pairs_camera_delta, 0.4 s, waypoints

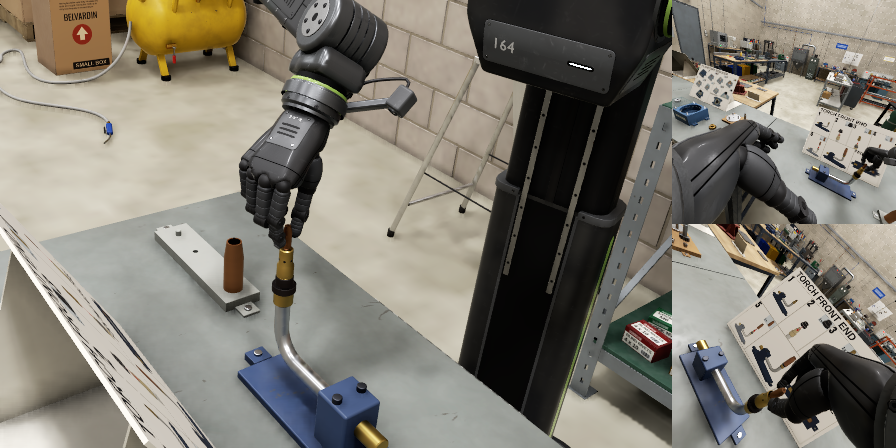R -49 9 740, -9 87 49, -52 38 -76, 6, tips 13 25 105, 13 51 105, 5 37 61, -8 34 54, -18 33 49. L 384 -135 647, -81 40 44, 19 -52 83, 81, tips 13 10 103, 18 -89 104, 3 -89 105, -11 -90 102, -24 -88 86. Base. Camera 570, 9 -87 -49

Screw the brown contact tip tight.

R: position x=+0 y=+0 z=+0 grip=-6 thumb thumb_x=+0 thumb_y=+7 thumb_z=+0 index index_x=+0 index_y=-3 index_z=+0 middle middle_x=+0 middle_y=-1 middle_z=+1 ring ring_x=+0 ring_y=-1 ring_z=+1 little little_x=+0 little_y=+0 little_z=+1 | L: position x=+0 y=+0 z=+0 | base forward=+0 left=+0 turn_left=+0.0
